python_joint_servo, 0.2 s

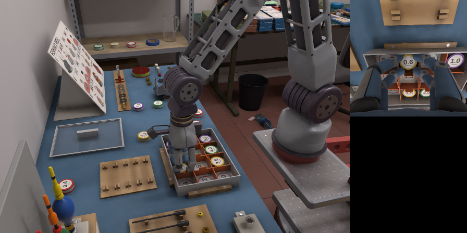R joints -7 17 125 -1 38 99, 743 53 32, 0 -1 -100, -1 -100 1, 20, tips 19 -18 146, 18 17 146, -18 17 146, -18 -17 146. Torso joints 262. Camera 903 634 583, -20 -82 -54, -97 24 0
arm.servo_j([-0.130, 0.304, 2.173, -0.017, 0.666, 1.720])
arm.gripper.move(0.020)
arm.move_thumb(0.019, -0.018, 0.146)
arm.move_index(0.018, 0.017, 0.146)
arm.move_middle(-0.018, 0.017, 0.146)
arm.move_ring(-0.018, -0.017, 0.146)
torso.move(0.262)

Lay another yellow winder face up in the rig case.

arm.servo_j([-0.130, 0.303, 2.173, -0.017, 0.667, 1.720])
arm.gripper.move(0.023)
arm.move_thumb(0.019, -0.019, 0.147)
arm.move_index(0.018, 0.020, 0.146)
arm.move_middle(-0.018, 0.019, 0.147)
arm.move_ring(-0.018, -0.020, 0.146)
